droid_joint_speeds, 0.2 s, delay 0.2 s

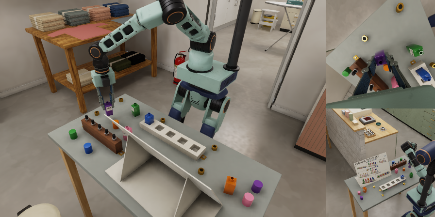R joints -10 54 -52 97 51 56 49, 500 -228 97, 0 0 -100, -93 36 0, 32. Torso joints 404. Base. Camera 994 540 701, -63 -52 -58, -65 76 2

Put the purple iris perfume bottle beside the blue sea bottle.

[-0.37, -0.46, 0.11, 0.46, -0.33, -0.24, -0.88, 0.84, -0.002, 0.000, 0.000, 0.00]
